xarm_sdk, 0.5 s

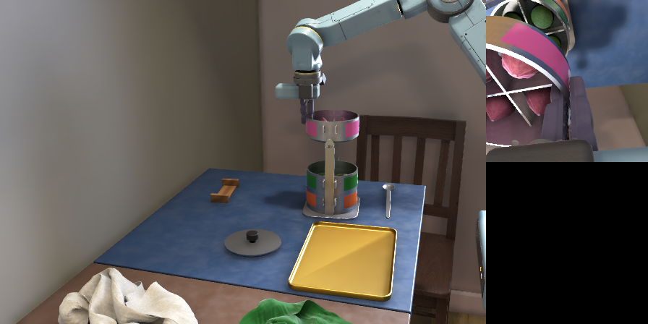R 597 -78 237, 0 0 -100, 100 9 0, 3. Camera 290 1201 566, 34 -89 -32, -94 -34 -4
arm.set_servo_cartesian([596.6, -78.2, 236.6, -179.9, -0.1, 95.4])
arm.set_gripper_position(36)

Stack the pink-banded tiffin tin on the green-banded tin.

arm.set_servo_cartesian([595.5, -77.6, 172.6, -179.6, -0.1, 95.4])
arm.set_gripper_position(0)
